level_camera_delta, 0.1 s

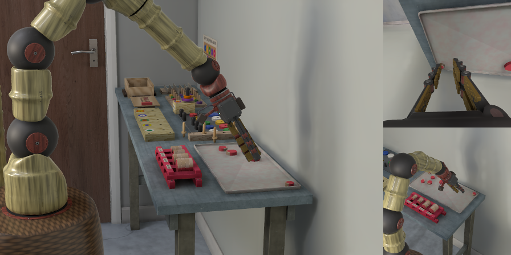R 185 506 1560, 51 85 -13, -12 22 97, 30. Base. Camera 600, 0 27 96, 100 -1 0

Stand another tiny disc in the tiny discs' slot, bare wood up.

R531509490525548512500
